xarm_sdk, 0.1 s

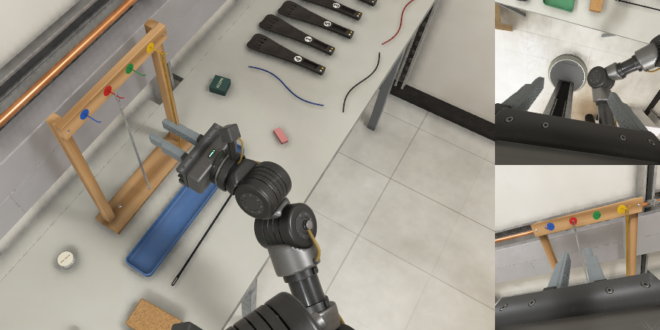R 756 -321 342, 100 -1 0, -1 -100 0, 26. L 383 -51 456, 0 0 -100, 0 -100 0, 110. Camera 357 22 1079, 28 -43 -86, -84 -54 -1
right.set_servo_cartesian([756.3, -320.6, 341.8, -85.0, -89.9, -95.5])
right.set_gripper_position(200)
left.set_servo_cartesian([382.9, -50.9, 456.2, -180.0, 0.0, 0.0])
left.set_gripper_position(850)

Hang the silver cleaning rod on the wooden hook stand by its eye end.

right.set_servo_cartesian([752.8, -320.3, 341.2, -57.9, -89.8, -122.4])
left.set_servo_cartesian([383.5, -51.2, 456.0, -180.0, 0.0, 0.0])
